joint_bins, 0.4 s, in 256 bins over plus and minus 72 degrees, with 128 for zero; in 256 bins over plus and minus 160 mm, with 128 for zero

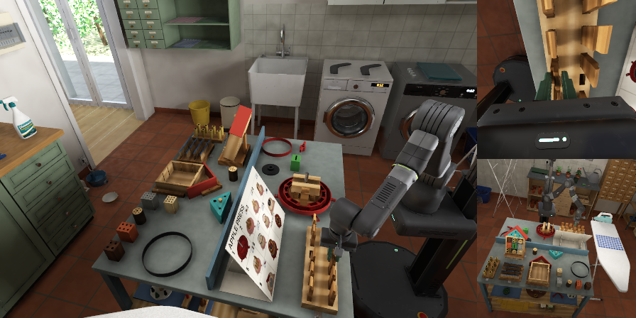R joints -46 46 76 0 58 -36, 491 355 121, 0 0 -100, 99 -14 0, 17. Torso joints 467. Base. Camera 720 960 979, 12 -80 -59, -99 -12 -4

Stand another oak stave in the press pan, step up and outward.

128 128 128 128 128 128 0 128 128 128 128
